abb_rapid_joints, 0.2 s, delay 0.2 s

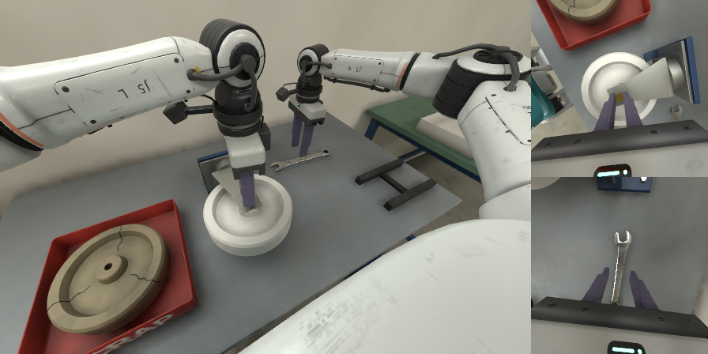R joints 101 52 -105 73 -81 86 -62, 543 -386 62, 0 1 -100, 99 -14 0, 48. L joints 101 -10 -85 76 -81 95 -17, 384 -127 134, 0 0 -100, 97 -24 0, 18. Torso joints 330. Base. Head -29 46. Camera 141 -38 451, 62 -33 -71, -48 -88 0
T_ROB_R: MoveAbsJ [100.8,51.6,-104.9,72.9,-81.3,85.7,-62.0], vmax, fine, tool0;
T_ROB_R: g_MoveTo 47.8;
T_ROB_L: MoveAbsJ [100.5,-9.6,-85.3,76.1,-80.5,95.2,-17.3], vmax, fine, tool0;
T_ROB_L: g_MoveTo 18.2;
Set_torso [330.1];
Set_base [0.0,0.0,0.0];
Set_head [-28.5,45.5];

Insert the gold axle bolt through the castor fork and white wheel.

T_ROB_R: MoveAbsJ [100.8,51.6,-104.9,72.7,-81.3,85.8,-62.1], vmax, fine, tool0;
T_ROB_L: MoveAbsJ [98.6,-9.7,-83.6,76.2,-82.8,96.7,-71.6], vmax, fine, tool0;
T_ROB_L: g_MoveTo 0.2;
Set_base [0.0,0.1,0.0];
